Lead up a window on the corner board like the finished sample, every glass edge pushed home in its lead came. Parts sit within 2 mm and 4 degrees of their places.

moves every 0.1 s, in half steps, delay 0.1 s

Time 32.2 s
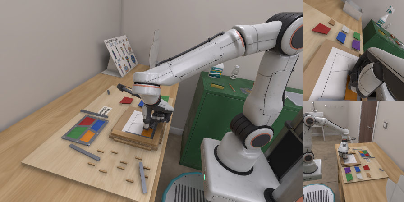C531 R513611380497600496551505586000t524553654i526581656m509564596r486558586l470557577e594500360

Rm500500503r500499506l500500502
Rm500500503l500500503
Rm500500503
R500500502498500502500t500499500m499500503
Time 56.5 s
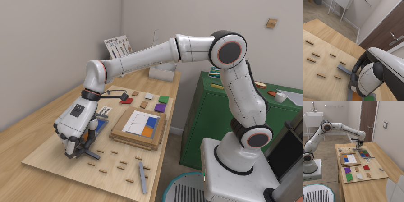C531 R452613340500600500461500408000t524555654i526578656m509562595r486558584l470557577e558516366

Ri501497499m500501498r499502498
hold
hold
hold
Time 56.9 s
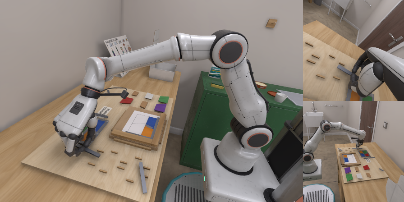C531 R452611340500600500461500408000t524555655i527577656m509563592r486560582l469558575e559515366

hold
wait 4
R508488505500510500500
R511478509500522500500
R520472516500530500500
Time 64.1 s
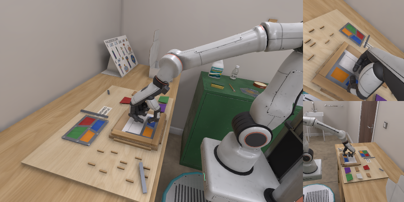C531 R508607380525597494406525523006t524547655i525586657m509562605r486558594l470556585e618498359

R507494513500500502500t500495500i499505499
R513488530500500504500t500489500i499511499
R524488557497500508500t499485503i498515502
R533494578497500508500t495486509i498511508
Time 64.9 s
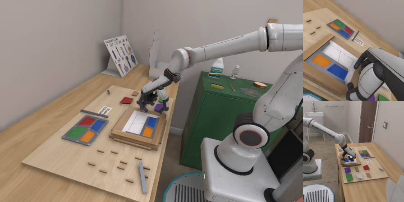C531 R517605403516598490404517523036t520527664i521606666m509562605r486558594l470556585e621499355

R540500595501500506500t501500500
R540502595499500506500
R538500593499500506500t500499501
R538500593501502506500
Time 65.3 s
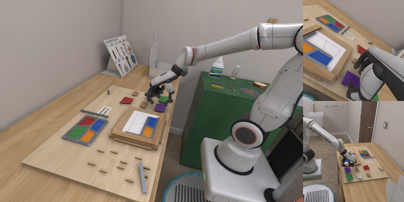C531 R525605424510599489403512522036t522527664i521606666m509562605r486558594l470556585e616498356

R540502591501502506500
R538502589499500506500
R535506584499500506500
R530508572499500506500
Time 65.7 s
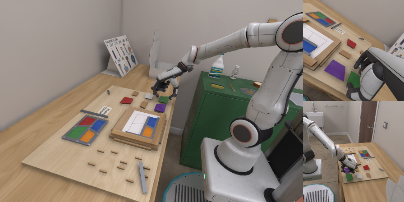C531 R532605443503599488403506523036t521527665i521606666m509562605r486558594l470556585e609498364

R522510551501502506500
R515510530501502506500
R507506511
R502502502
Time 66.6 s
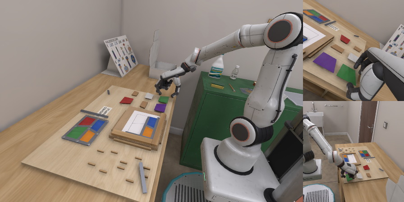C531 R536607453498599488403501524036t521527665i521606666m509562605r486558594l470556585e606499372

hold
hold
hold
R491508493
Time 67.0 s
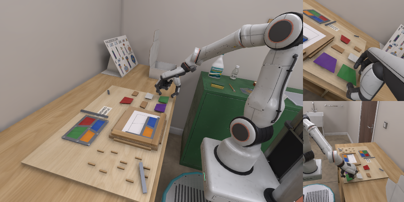C531 R536607453498599488403501524036t521527665i521606666m509562605r486558594l470556585e607499372

R485516486
R485520486
R491516491500498500500
R496514496
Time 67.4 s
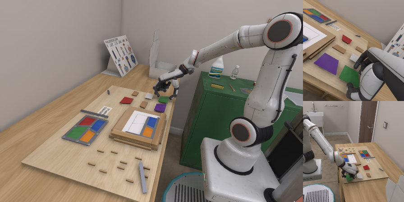C531 R534611451499599488403502523036t521527665i521606666m509562605r486558594l470556585e606499372

R500510498
hold
hold
hold
R500506498t502505490i502496491
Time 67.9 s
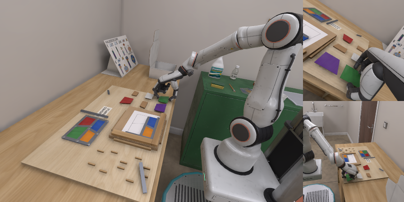C531 R533613450499599488403502523036t521527665i521606666m509562605r486558594l470556585e605499374

R500512498
R500514498t501504492i501496493
R500510498t501503498i501495498
Rt499502503i500496500m500500499r500500498l500500499
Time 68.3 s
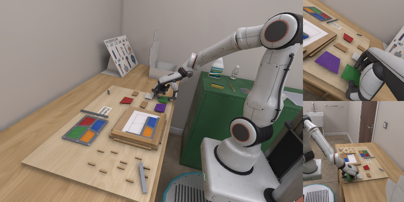C531 R533614450499599487403502523029t523531655i523602657m509562605r486558594l470556585e605499374

R500502498t499503503m500500497r500500496l500500497
R502494498i500497500m500500495r500500496l501500496
R502488500r500500496l501501497
R500482500m500500497l501501498
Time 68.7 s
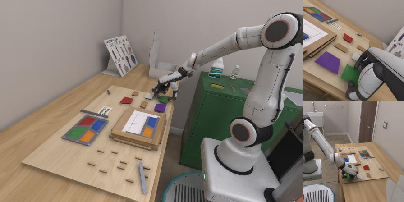C531 R533614450499599488403502523029t523531658i523601658m509562602r486558591l470556582e605499374

R500476500
R500474498
R500476498
R500486498
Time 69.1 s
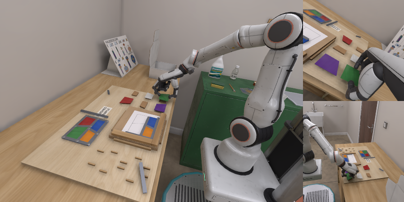C531 R533610450499599488403502523029t522531659i523601658m509562599r486558589l470557580e606499372

hold
R500500500
hold
hold
Rt501504499i500498500m500500499r500501499l500500499
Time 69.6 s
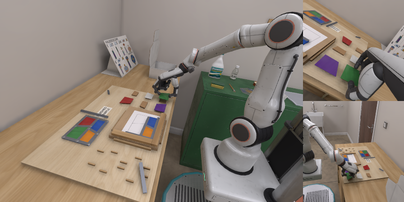C531 R533608450499599488403502523029t522531659i523601658m509562599r486558589l470557580e606499371

R497494494
R490488481
R476484459
R461488433500502502500
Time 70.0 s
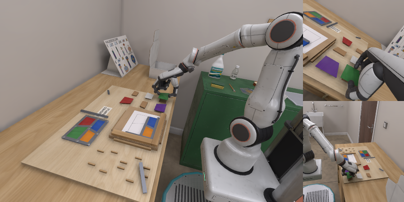C531 R533607449499599487403502523029t523532659i523601658m509562598r486558588l470557579e607499370

R451492416t501505497i501495498m500500499r500500498l501500499
R448496408
R446496407t501506498i501494498m500500497r500501498l500501498
R446498407500500502500t500507498r499501498l500501498
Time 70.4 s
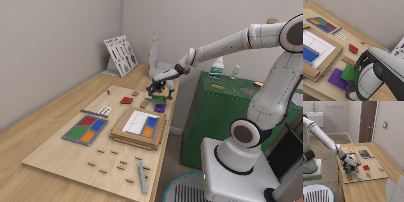C531 R522605432499599488403502524029t523532658i523601658m509562598r486558586l470557578e611498361

R446498407
R446498407t500509497i501493497m500500498r500501498l501500498
R446498407
R444496407500500504500t500510497i501491497m500501497r500501497l500501498
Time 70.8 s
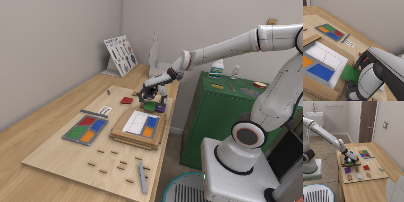C531 R511606412499599488403502524029t523532658i523601658m509562595r486559584l469558576e617498356

R446498407
R446502407t501511497i502490497m500501498r499501498l500501499
R448508412
R453514418498502504500t501512497i502489497m500500498r500501498l500500499
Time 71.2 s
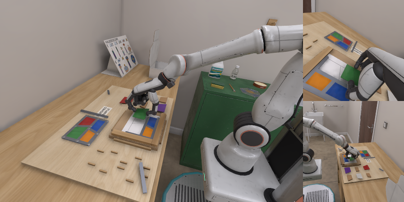C531 R499606392498599489403501524029t523532657i523602658m509563592r486560582l469559574e619498358

R465520438
R476522459
R486520478
R495514491
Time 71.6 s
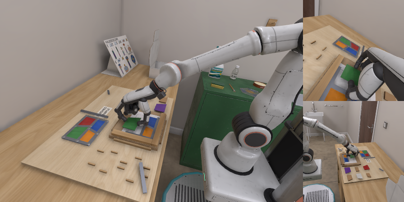C531 R491609379498599489403501525029t523532658i523602658m509563590r486561580l468559573e614498360

R500508496
R501504492
R499502488
R497502488
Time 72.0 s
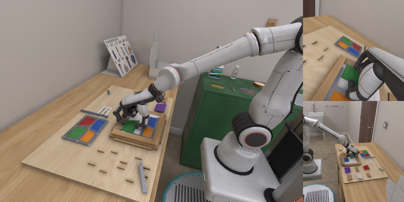C531 R490612377497599489403500525029t523533657i523602658m509563590r486561580l468559573e613498361

R497502492
R500502496t502507498i501492498l501500500
Rt502504499i501495498m500500502r500499501l501500501
R500502498t501502500i500496499m500499504r500498504l501499503
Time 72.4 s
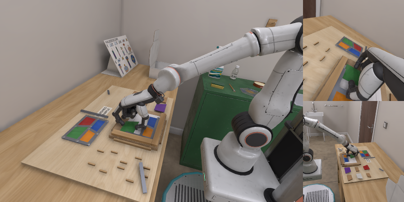C531 R490612375497599488403500525029t522533657i523602658m509563590r486561580l469559573e613498361

Rt502502500m500499506r500498505l501498504
Rt501501500i500498499m500500501r500500501l500500501
R500500498t501500500i501500500m500501496r500501497l500501498
R500498498t500499502i500501502r500501497
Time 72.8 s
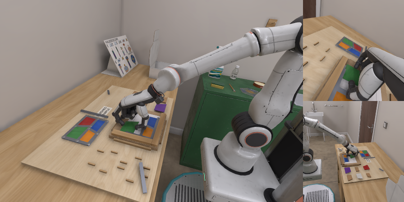C531 R490612375497599488403500525029t521532657i523602658m509563594r486559584l469558576e613498361

Rt499500502i500501504r500501498l500501498
R500494502501498492500i499501503
R498492504505496476500
R493492507506496466500t500499502
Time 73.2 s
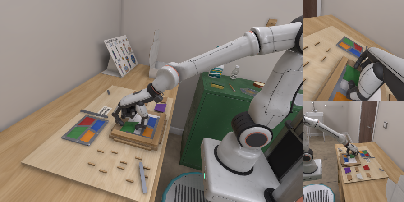C531 R490611375502599489403504524030t521532659i523604662m509563590r486560581l468559573e613498361

R491492509506498462500
R497492506505498470500
R510496499504498484500
R521500494
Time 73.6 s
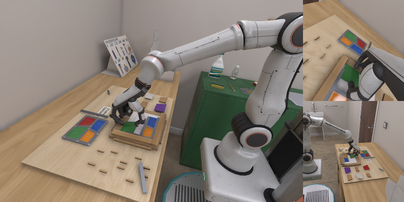C531 R490609376524597493406525523031t521531661i522603662m509563590r486560581l468559573e601499363

R523500493i500501500
R523500495
R523502495
R519500494
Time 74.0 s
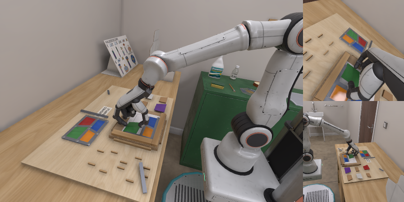C531 R494609375525597494406525523031t521531661i522604661m509563590r486560581l468559573e605498362

R515500496
R512500497
R512500497
R510500497
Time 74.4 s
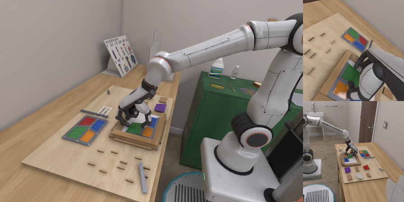C531 R497609374524597494406525523031t521531661i522604661m509563590r486560581l468559573e608498362

R506500499i500500501
R502498500
R496492502
R494484501i500499500
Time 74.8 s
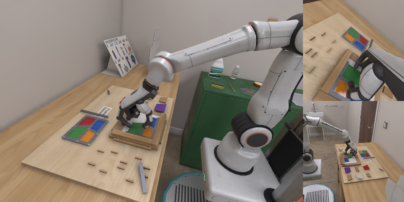C531 R498609374525597494406525523032t521531661i522605662m509563590r486560581l468559573e609498362

R494474503t501499500m500499505r500499502l500499502
R496476502t501498500m500498510r499500505l502496505
R498486502m500498510r499499506l501498504
Rm499500508r500499504l502497505
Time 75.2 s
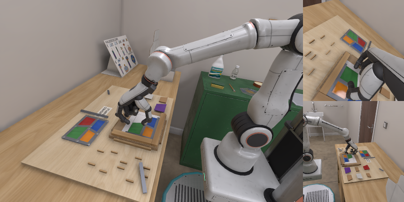C531 R496604374525597494406525523031t522530661i522604662m509562596r486560583l469557576e609498361

Rm499501505r500500503l501498504
Rr500500503l501499504
Rm500500502r500500503
Rt500500499r500500503l500501502
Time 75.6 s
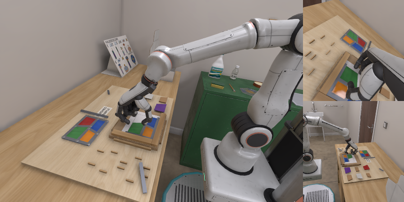C531 R496604374525597494406526523032t522529661i522604662m508562604r486559589l470554582e609498362

R502500502r500499502l500501502
Rr500499502
hold
R502498502r500499501
Rr500499501
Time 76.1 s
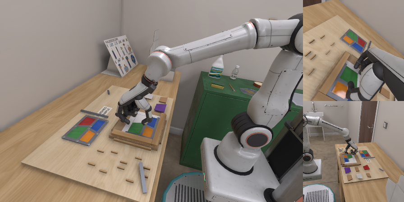C531 R496604374525597494406526523032t522529660i522604662m509562605r486558593l469555584e609498362

Rt501502496i501498495
R495500511500496502500t502508495i502492495
R487500527502492504500t502511496i502489496
R472504551501488506500i501490499
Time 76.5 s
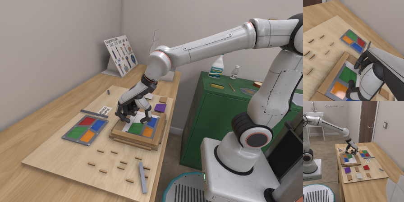C531 R496604376524597494405525521024t523535656i524598657m509562605r486557594l469555584e609498362

R460504572501486506500t501505499
R454504585501486506500i500495500
R452500589501488508500t500505500i500495500
R452500589501488508500t500498500i501497499
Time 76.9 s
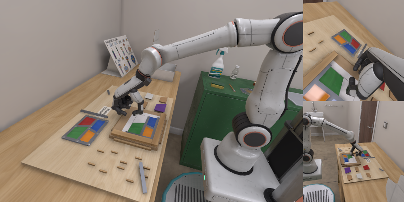C531 R486605392521598497403521511012t524542654i525590657m509562605r486557594l469555584e600499365

R452500587501486508500t500505498i501492497m500500497r500500497l501501498
R452498587503486508500t500502500i500498500m500500501r500500501l501500500
R454498587503488508500t500504501r500500501
R454498589501488508500t500503499i500497499m500501501r500500501
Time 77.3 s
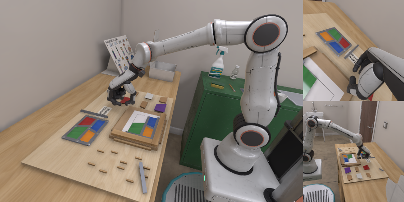C531 R475605411516599499401516501006t524546654i525585656m509561604r486557593l470556584e587502372

R452498589501486508500t501508496i502491495m500500496r500500496l500501497
R452498589501486508500t500501500i500501500m500501500r500500501l500500501
R452500587501488508500t500498502m500500502r500500502
R452500587499488508500r500500502l500500502
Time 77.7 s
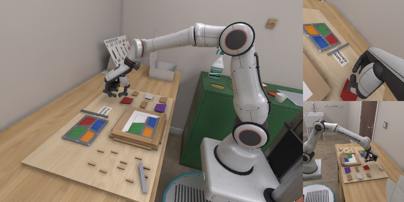C531 R466605427512599500401512491000t525551652i526581654m509561603r486557592l470556583e575509384

R452502585499486508500
R454508587501486510500
R454516585501488510500
R457518576499488508500
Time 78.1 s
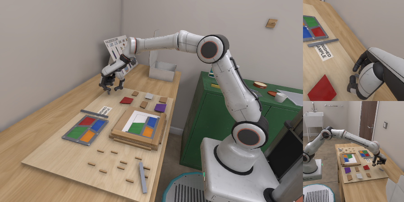C531 R453607449506600501402506480005t525547655i525586656m509562605r486557594l470556585e564521397

R464518566499486508500
R475516547499488508500
R487512529499492506500
R493504509500496504500
